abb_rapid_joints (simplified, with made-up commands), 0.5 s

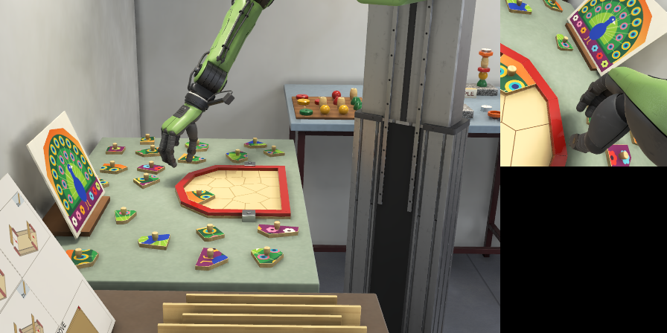R joints -46 52 92 -15 63, 234 -467 844, 0 -2 -100, 96 -27 0, 35, tips 15 22 125, 24 72 126, 6 72 125, -10 40 66. Torso joints 876. Base. Camera 1446 609 1404, -77 -54 -34, -58 81 1
MoveAbsJ [-45.8,51.6,92.4,-15.4,63.0], v10, fine, tool0;
g_MoveTo 35.0;
Set_thumb [15.1,21.8,124.5];
Set_index [23.9,71.9,125.7];
Set_middle [6.3,71.6,125.3];
Set_ring [-9.9,40.2,65.7];
Set_torso [875.6];
Set_base [0.0,0.0,0.0];

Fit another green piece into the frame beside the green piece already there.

MoveAbsJ [-49.0,58.0,67.3,10.2,66.8], v300, fine, tool0;
g_MoveTo 35.4;
Set_thumb [15.3,21.2,124.5];
Set_index [23.8,72.0,125.7];
Set_middle [6.3,71.9,125.3];
Set_ring [-9.9,40.4,65.3];
Set_base [0.1,0.0,0.0];
